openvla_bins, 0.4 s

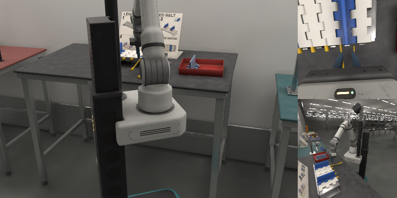R -40 -244 1823, 8 83 56, 95 10 -29, 26. Base. Camera 585, -2 -92 -40

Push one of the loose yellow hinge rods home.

95 158 75 117 126 132 60 128 128 128
